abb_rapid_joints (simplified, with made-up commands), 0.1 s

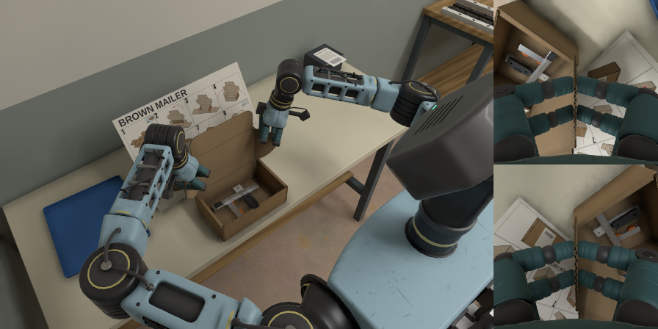R joints 75 35 -72 84 79 -84 -96, 572 -131 963, 15 20 -97, -79 61 0, 0, tips 19 -6 107, 19 7 108, -19 7 108, -19 -6 107. L joints 86 37 -86 85 87 -76 -94, 570 127 962, 16 -20 -97, 78 63 0, 0, tips 19 6 107, 19 -7 107, -19 -7 108, -19 6 108. Torso joints 703. Base. Camera -6 355 1720, 53 -38 -75, -60 -80 -2
T_ROB_R: MoveAbsJ [75.5,35.1,-71.5,83.8,78.7,-83.7,-96.3], v10, fine, tool0;
T_ROB_R: g_MoveTo 0.0;
T_ROB_R: Set_thumb [18.5,-5.8,107.3];
T_ROB_R: Set_index [18.6,6.7,107.5];
T_ROB_R: Set_middle [-18.6,7.0,107.6];
T_ROB_R: Set_ring [-18.6,-5.7,107.4];
T_ROB_L: MoveAbsJ [85.7,36.9,-86.4,84.7,87.4,-75.7,-93.6], v10, fine, tool0;
T_ROB_L: g_MoveTo 0.0;
T_ROB_L: Set_thumb [18.6,5.5,107.2];
T_ROB_L: Set_index [18.6,-7.0,107.1];
T_ROB_L: Set_middle [-18.6,-6.7,107.7];
T_ROB_L: Set_ring [-18.6,5.9,107.7];
Set_torso [703.1];
Set_base [0.0,0.0,0.0];

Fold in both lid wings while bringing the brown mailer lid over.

T_ROB_R: MoveAbsJ [75.1,35.3,-72.0,87.6,75.1,-84.0,-80.7], v200, fine, tool0;
T_ROB_R: Set_thumb [18.5,3.5,99.2];
T_ROB_R: Set_index [18.6,-8.7,93.9];
T_ROB_R: Set_middle [-18.6,-8.6,94.0];
T_ROB_R: Set_ring [-18.6,8.2,94.7];
T_ROB_L: MoveAbsJ [87.0,37.0,-88.5,88.2,84.5,-74.9,-77.6], v150, fine, tool0;
T_ROB_L: Set_thumb [18.6,-4.4,98.5];
T_ROB_L: Set_index [18.6,6.8,94.2];
T_ROB_L: Set_middle [-18.6,9.2,92.8];
T_ROB_L: Set_ring [-18.6,-9.4,93.0];
Set_torso [704.1];
Set_base [0.1,0.0,0.0];
